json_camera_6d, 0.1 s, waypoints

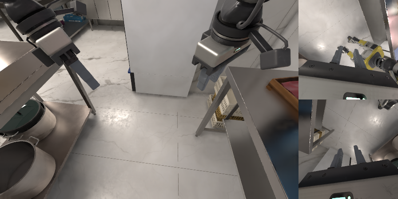R 149 -47 334, 6 54 84, -82 51 -27, 35. L -145 -45 330, 42 67 61, 53 36 -76, 34. Base. Head 0 49. Camera 472, 0 -66 -75
{"right": {"position": [0.149, -0.047, 0.334], "rotation": [0.571, 0.671, -0.472, -0.818, 0.510, -0.265], "gripper": 0.035}, "left": {"position": [-0.145, -0.045, 0.330], "rotation": [0.735, -0.644, 0.209, 0.534, 0.361, -0.765], "gripper": 0.034}, "base": [0.000, 0.000, 0.000], "head": [0.001, 0.851]}

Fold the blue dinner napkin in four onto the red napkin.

{"right": {"position": [0.148, -0.048, 0.333], "rotation": [0.579, 0.670, -0.466, -0.813, 0.517, -0.268], "gripper": 0.035}, "left": {"position": [-0.145, -0.045, 0.329], "rotation": [0.727, -0.651, 0.218, 0.541, 0.348, -0.766], "gripper": 0.034}, "base": [-0.085, 0.006, -0.157], "head": [0.003, 0.850]}
